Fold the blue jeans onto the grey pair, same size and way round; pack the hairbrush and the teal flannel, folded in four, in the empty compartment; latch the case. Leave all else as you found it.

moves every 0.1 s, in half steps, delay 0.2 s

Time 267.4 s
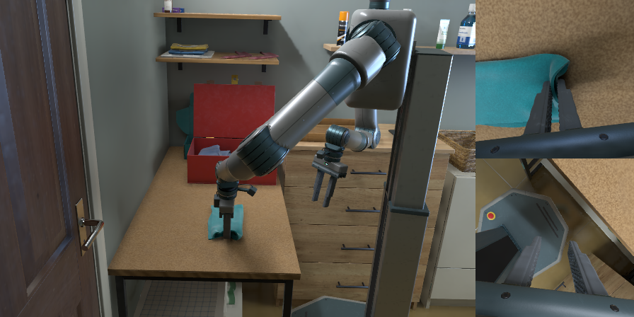C520 R580672610484599495440494580044e640624679 L493690577500599517497517402008e515581496

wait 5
L504498507
L504492509
L504480516496498499500
L502468520494498499500
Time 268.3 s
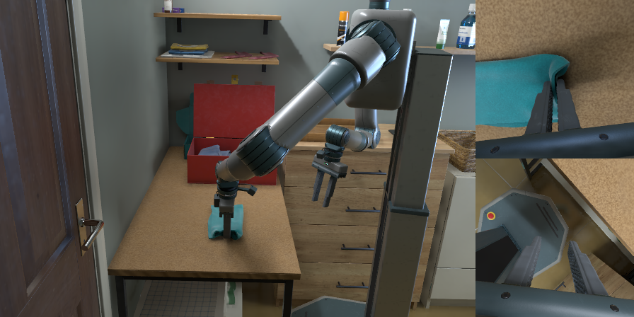C520 R580672609484599495440494580044e640624679 L493689577500599517497517402008e515581496

L502458526492500500500
L502454528490500500500
L503452532488500501500
L502454536486500501500
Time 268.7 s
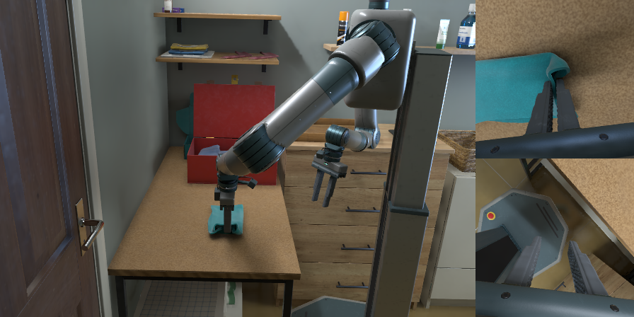C520 R580672610484599495440494580044e640624679 L494684581500599513498513401007e512580499

L503458540485500499500
L501460543484500500500
L504466546484500500500
L503470549482500500500
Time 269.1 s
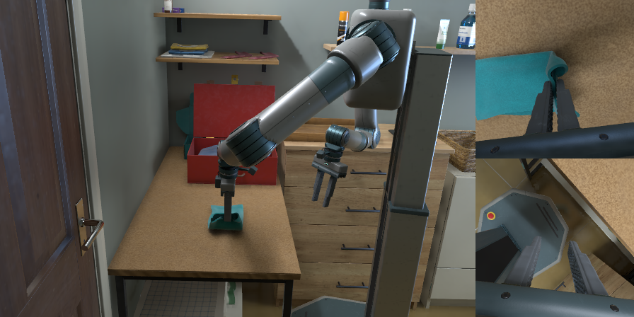C520 R580672610484599495440494580044e640624679 L494676587500600505498505400007e508579507

L503478551482500500500
L502484553482500500500
L502488555482500502500
L504490554482500502500
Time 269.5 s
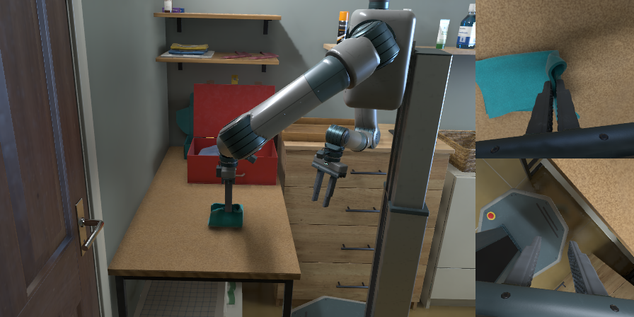C520 R580672610484599495440494580044e640624679 L494672596500600495498495400007e503579520

L504492554482500502500
L502494555482500500500
L502500555482500500500
L502506555482500500500
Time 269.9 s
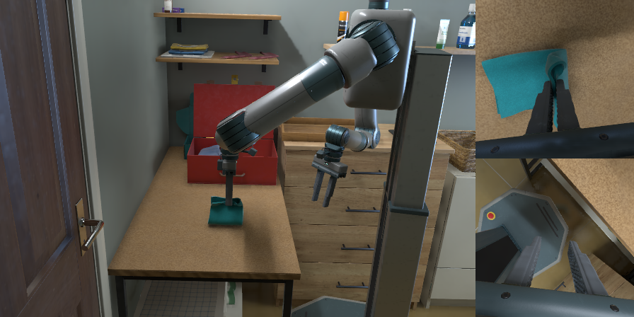C520 R581672610484599495440494580044e640624679 L494671605500599484498484401007e501579535

L504514552484500502500
L503518551484500502500
L503524549484500502500
L502526547484500502500
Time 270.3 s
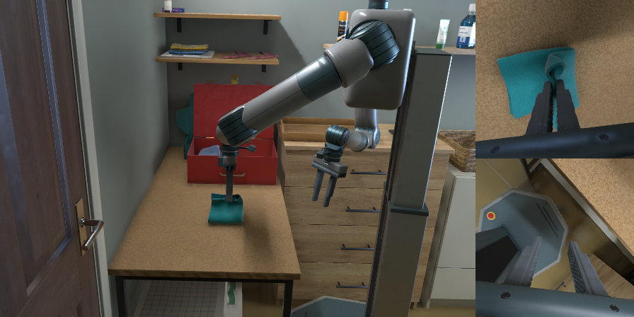C520 R581672610484599495440494580044e640624679 L494674614500597474498474403007e502581552

L503530542484500502500
L503532540486502501500
L502534534486502501500
L502532528488500501500
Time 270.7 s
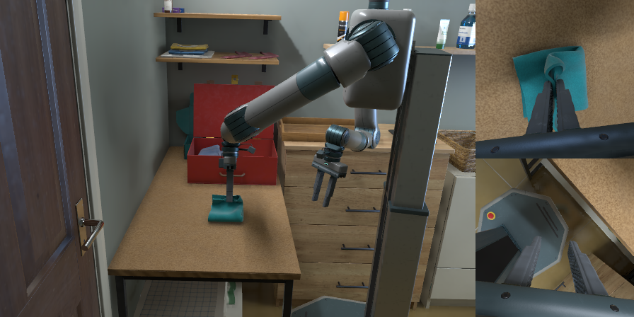C520 R581672610484599495440494580044e640624679 L494679622500594465498465406007e507583568

L502526520490500502500
L503518512
hold
hold
